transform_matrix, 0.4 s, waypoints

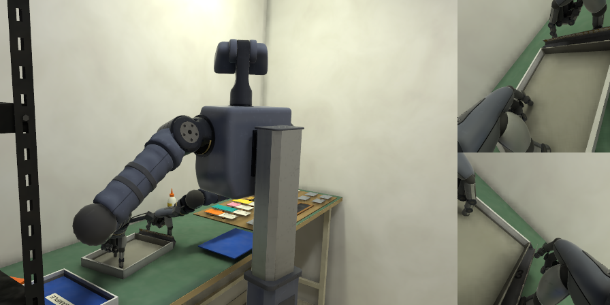R 425 64 36, 26 12 -96, 86 41 28, 53, tips 15 1 124, 15 94 125, 6 44 74, -10 40 66, -21 39 60. L 353 272 17, 0 0 -100, -97 26 0, 53, tips 15 -1 125, 15 -93 126, 6 -44 74, -10 -40 66, -21 -39 60. Base. Camera -765 835 583, 71 -69 -15, -69 -72 3
right matrix: -0.430 0.865 0.258 0.425 0.903 0.414 0.117 0.064 -0.006 0.283 -0.959 0.036; gripper: 0.053; thumb: 0.015 0.001 0.124; index: 0.015 0.094 0.125; middle: 0.006 0.044 0.074; ring: -0.010 0.040 0.066; little: -0.021 0.039 0.060
left matrix: -0.260 -0.966 0.004 0.353 -0.966 0.260 0.000 0.272 -0.001 -0.004 -1.000 0.017; gripper: 0.053; thumb: 0.015 -0.001 0.125; index: 0.015 -0.093 0.126; middle: 0.006 -0.044 0.074; ring: -0.010 -0.040 0.066; little: -0.021 -0.039 0.060
base: 0.000 0.000 0.000

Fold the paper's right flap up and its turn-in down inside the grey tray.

right matrix: -0.491 0.849 0.196 0.418 0.870 0.490 0.058 0.088 -0.046 0.199 -0.979 0.044; gripper: 0.054; thumb: 0.015 0.000 0.124; ring: -0.010 0.040 0.067
left matrix: -0.257 -0.967 0.007 0.353 -0.967 0.257 0.000 0.274 -0.002 -0.007 -1.000 0.012; gripper: 0.038; thumb: 0.016 -0.007 0.125; index: 0.014 -0.092 0.126; middle: 0.006 -0.044 0.075
